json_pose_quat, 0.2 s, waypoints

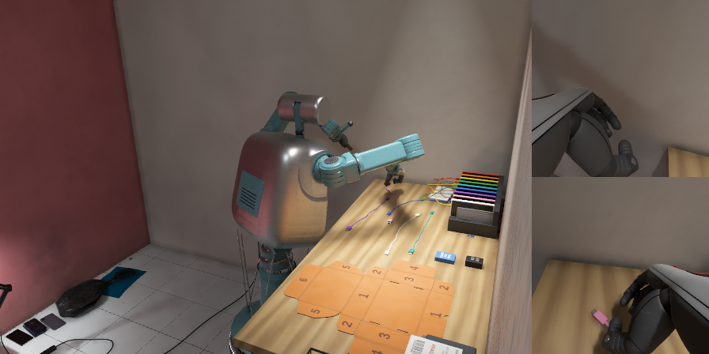R 640 -43 34, 1 38 -93, 100 -5 0, 11, tips 17 28 106, 18 66 108, 6 43 74. L 549 153 189, 57 -25 -79, -40 -92 0, 10, tips 17 -29 106, 17 -65 108, 6 -43 74. Base. Camera -854 -1411 804, 47 81 -34, 85 -52 -5
{"right": {"position": [0.640, -0.043, 0.034], "rotation": [0.133, -0.710, -0.678, -0.138], "gripper": 0.011, "thumb": [0.017, 0.028, 0.106], "index": [0.018, 0.066, 0.108], "middle": [0.006, 0.043, 0.074]}, "left": {"position": [0.549, 0.153, 0.189], "rotation": [0.065, 0.925, -0.195, 0.320], "gripper": 0.010, "thumb": [0.017, -0.029, 0.106], "index": [0.017, -0.065, 0.108], "middle": [0.006, -0.043, 0.074]}, "base": [0.000, 0.000, 0.000]}

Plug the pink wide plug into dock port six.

{"right": {"position": [0.640, -0.051, 0.047], "rotation": [0.134, -0.710, -0.678, -0.137]}, "left": {"gripper": 0.011, "middle": [0.006, -0.043, 0.075]}, "base": [0.000, 0.000, -0.001]}
